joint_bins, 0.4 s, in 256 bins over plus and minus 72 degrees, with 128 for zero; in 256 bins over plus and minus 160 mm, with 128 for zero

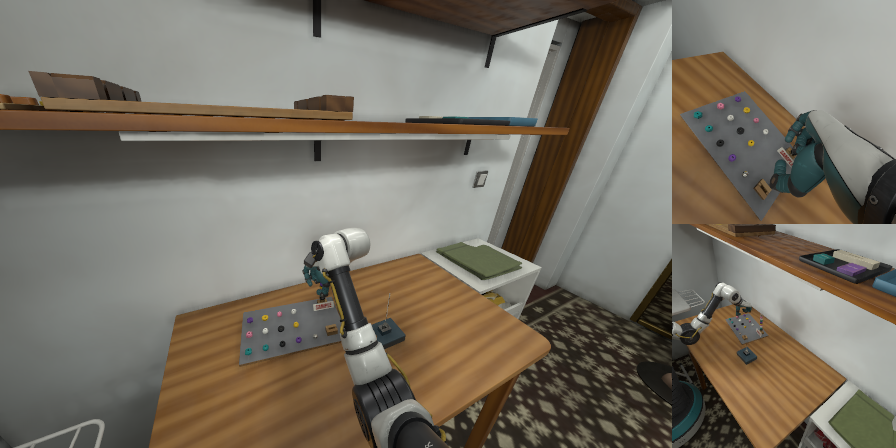R joints 48 12 92 23 -100 -3, 616 -263 172, -1 10 -100, 98 18 1, 18, tips 17 24 106, 17 70 108, 6 44 74, -10 40 66, -21 39 59. Torso joints 313. Base. Camera 106 -47 628, 80 -44 -40, -47 -88 3

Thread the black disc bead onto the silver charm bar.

127 111 106 111 149 113 47 128 128 128 128 128 128 128 128 128 128 128 128 128 128 128 128 128 128 128
